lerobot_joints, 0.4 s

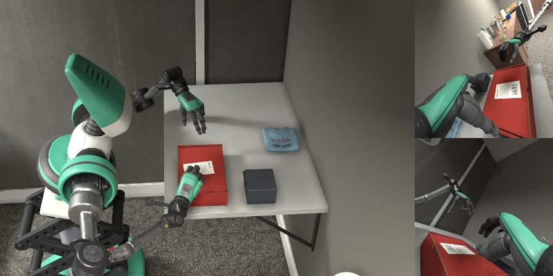R joints 18 86 -18 134 38 27 46, 458 -97 131, 33 84 -43, 33 32 89, 22, tips 16 28 124, 24 65 125, 6 65 125, -10 41 66, -22 39 60. L joints 70 50 -18 126 89 -85 2, 474 121 192, 13 -20 -97, -52 82 -24, 96, tips 15 12 123, 24 -106 124, 6 -106 125, -10 -40 66, -21 -39 60. Torso joints 104. Base. Camera 376 -1496 1381, 8 79 -61, 100 -10 0
{"right_j1.pos": 17.6, "right_j2.pos": 86.1, "right_j3.pos": -18.0, "right_j4.pos": 133.9, "right_j5.pos": 37.8, "right_j6.pos": 27.2, "right_j7.pos": 45.9, "right_grip.pos": 23, "right_thumb_x.pos": 15.6, "right_thumb_y.pos": 28.1, "right_thumb_z.pos": 124.3, "right_index_x.pos": 23.8, "right_index_y.pos": 65.3, "right_index_z.pos": 125.3, "right_middle_x.pos": 6.2, "right_middle_y.pos": 65.2, "right_middle_z.pos": 125.3, "right_ring_x.pos": -10.1, "right_ring_y.pos": 40.7, "right_ring_z.pos": 65.6, "right_little_x.pos": -21.7, "right_little_y.pos": 38.7, "right_little_z.pos": 59.9, "left_j1.pos": 70.0, "left_j2.pos": 50.5, "left_j3.pos": -17.8, "left_j4.pos": 126.2, "left_j5.pos": 89.5, "left_j6.pos": -84.5, "left_j7.pos": 2.2, "left_grip.pos": 100, "left_thumb_x.pos": 14.7, "left_thumb_y.pos": 12.1, "left_thumb_z.pos": 123.0, "left_index_x.pos": 23.9, "left_index_y.pos": -105.9, "left_index_z.pos": 124.3, "left_middle_x.pos": 6.4, "left_middle_y.pos": -106.2, "left_middle_z.pos": 125.2, "left_ring_x.pos": -10.1, "left_ring_y.pos": -40.1, "left_ring_z.pos": 66.2, "left_little_x.pos": -21.5, "left_little_y.pos": -39.1, "left_little_z.pos": 59.8, "t1.pos": 104.3, "forward.pos": 0.0, "left.pos": 0.0, "turn_left.pos": 0.0}

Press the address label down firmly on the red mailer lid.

{"right_j1.pos": 17.6, "right_j2.pos": 86.1, "right_j3.pos": -18.0, "right_j4.pos": 133.9, "right_j5.pos": 37.8, "right_j6.pos": 27.1, "right_j7.pos": 45.9, "right_grip.pos": 23, "right_thumb_x.pos": 15.8, "right_thumb_y.pos": 27.5, "right_thumb_z.pos": 124.3, "right_index_x.pos": 23.7, "right_index_y.pos": 65.3, "right_index_z.pos": 125.3, "right_middle_x.pos": 6.2, "right_middle_y.pos": 65.0, "right_middle_z.pos": 125.4, "right_ring_x.pos": -10.2, "right_ring_y.pos": 40.8, "right_ring_z.pos": 65.0, "right_little_x.pos": -21.4, "right_little_y.pos": 38.7, "right_little_z.pos": 60.0, "left_j1.pos": 60.0, "left_j2.pos": 59.1, "left_j3.pos": -3.6, "left_j4.pos": 127.9, "left_j5.pos": 90.8, "left_j6.pos": -80.3, "left_j7.pos": 3.8, "left_grip.pos": 100, "left_thumb_x.pos": 14.7, "left_thumb_y.pos": 12.1, "left_thumb_z.pos": 123.2, "left_index_x.pos": 23.7, "left_index_y.pos": -105.3, "left_index_z.pos": 124.5, "left_middle_x.pos": 6.3, "left_middle_y.pos": -106.4, "left_middle_z.pos": 125.1, "left_ring_x.pos": -10.4, "left_ring_y.pos": -39.8, "left_ring_z.pos": 66.2, "left_little_x.pos": -21.3, "left_little_y.pos": -39.1, "left_little_z.pos": 60.2, "t1.pos": 104.3, "forward.pos": 0.0, "left.pos": 0.0, "turn_left.pos": 0.0}
